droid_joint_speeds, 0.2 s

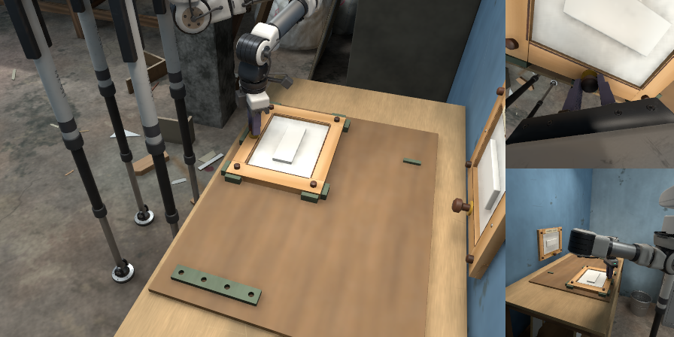R joints -20 100 92 140 85 81 -142, 439 -242 902, -1 0 -100, 39 -92 0, 28. Torso joints 635. Base. Camera 537 -1155 1594, -8 73 -68, 100 10 -2

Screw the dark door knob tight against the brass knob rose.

[-0.02, -0.09, -0.04, 0.02, 0.05, 0.06, 2.13, 0.87, 0.000, 0.000, 0.000, 0.00]
